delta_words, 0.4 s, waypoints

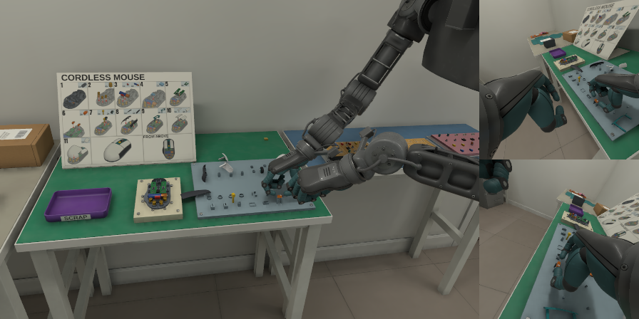R 137 568 781, -8 97 -24, -99 -10 -10, 11, tips 17 28 106, 18 65 108, 6 43 74, -10 40 66. L 178 474 659, -7 92 39, 100 5 8, 5, tips 18 -32 106, 18 -61 108, 6 -44 74, -10 -40 66. Base. Camera 587, 2 50 87, 100 -5 0

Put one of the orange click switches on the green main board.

R near 1 tipaway 0 close 6t500504500i500495500m500500500r500500499 L right 0 open 1t500500500i500500500m500500500r500500500
